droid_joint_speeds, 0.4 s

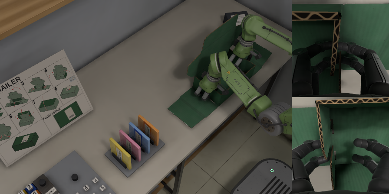R joints -10 0 47 48 42 -117 -41, 531 -106 30, 0 5 -100, -1 100 5, 48, tips 18 -32 131, 18 32 131, -18 32 131, -18 -32 131. L joints -10 0 30 69 35 -111 -45, 530 125 7, 14 -1 -99, 0 100 -1, 0, tips 17 -2 133, 18 -15 134, -18 -6 134, -18 7 135. Torso joints 754. Base. Camera 23 961 1237, 44 -41 -80, -68 -73 0

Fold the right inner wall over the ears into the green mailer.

[0.00, 0.05, -0.12, -0.03, -0.18, 0.11, -0.08, 0.72, 0.000, 0.015, 0.000, 0.000, -0.016, 0.000, 0.000, -0.016, 0.000, 0.000, 0.016, 0.001, 0.00, 0.00, 0.00, 0.00, 0.00, 0.00, 0.00, 1.00, 0.000, 0.000, 0.000, 0.000, 0.000, 0.000, 0.000, 0.000, 0.000, 0.000, 0.000, 0.000, 0.000, 0.000, 0.000, 0.000]
